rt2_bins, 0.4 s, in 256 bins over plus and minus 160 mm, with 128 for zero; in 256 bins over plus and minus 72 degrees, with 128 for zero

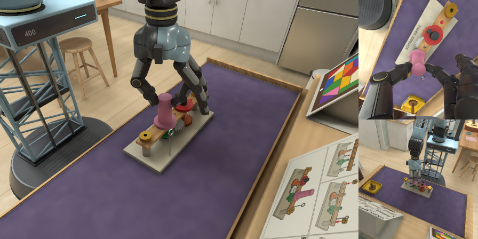R 693 -84 955, 3 1 -100, 90 43 3, 26, tips 0 -25 176, 30 95 176, 0 24 178, -30 94 176. Camera 934 -464 1277, -35 67 -65, 87 49 4

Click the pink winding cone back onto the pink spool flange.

0 128 128 128 128 128 128 192 128 120 128 128 136 124 128 137 128 128 136 124
